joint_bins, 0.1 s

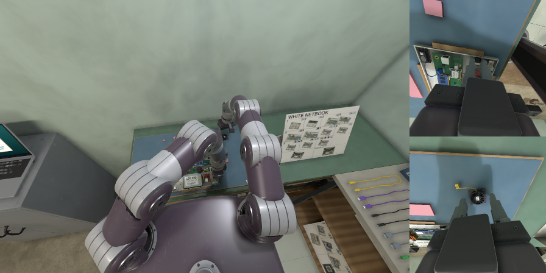R joints 5 68 15 54 0 44 -18, 581 -235 58, 0 0 -100, 22 -98 0, 53. L joints -50 49 30 82 -1 20 -39, 321 -122 44, 0 1 -100, -100 1 0, 16. Torso joints 826. Base. Camera 16 -14 851, 57 -9 -81, -16 -99 0

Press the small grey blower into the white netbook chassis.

129 128 128 128 128 129 96 143 129 122 128 133 128 130 127 43 128 128 128 128
